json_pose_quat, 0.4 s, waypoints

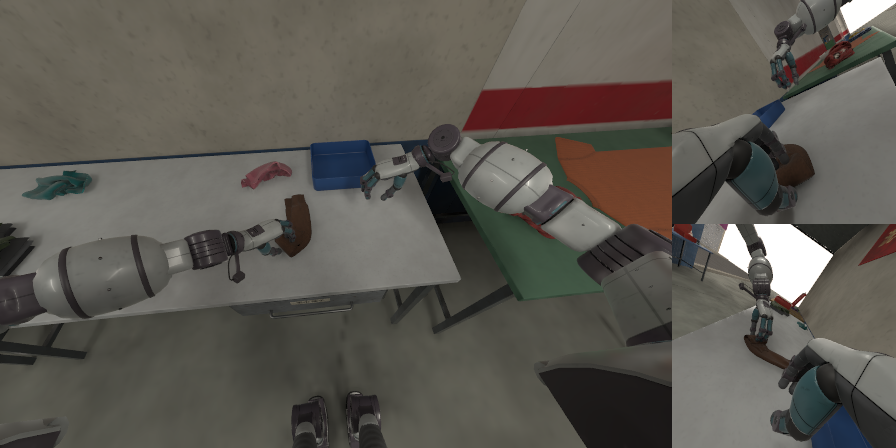R 667 -198 921, 2 25 -97, 10 96 25, 37, tips 22 29 153, 30 86 155, 6 87 154. L 557 131 830, 21 -24 -95, -62 71 -32, 38, tips 22 -29 154, 30 -87 154, 6 -87 155. Base. Head -6 54. Camera 156 -7 1485, 58 -6 -81, -10 -100 0
{"right": {"position": [0.667, -0.198, 0.921], "rotation": [0.003, 0.052, 0.990, 0.128], "gripper": 0.037, "thumb": [0.022, 0.029, 0.153], "index": [0.030, 0.086, 0.155], "middle": [0.006, 0.087, 0.154]}, "left": {"position": [0.557, 0.131, 0.830], "rotation": [0.057, -0.347, 0.924, -0.151], "gripper": 0.038, "thumb": [0.022, -0.029, 0.154], "index": [0.030, -0.087, 0.154], "middle": [0.006, -0.087, 0.155]}, "base": [0.000, 0.000, 0.000], "head": [-0.100, 0.951]}

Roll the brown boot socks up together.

{"right": {"rotation": [0.006, 0.051, 0.991, 0.127], "gripper": 0.038, "index": [0.030, 0.087, 0.155]}, "left": {"position": [0.559, 0.129, 0.826], "rotation": [0.057, -0.349, 0.923, -0.151], "gripper": 0.021, "thumb": [0.022, -0.038, 0.153], "index": [0.030, -0.078, 0.155], "middle": [0.006, -0.079, 0.155]}, "head": [-0.097, 0.949]}
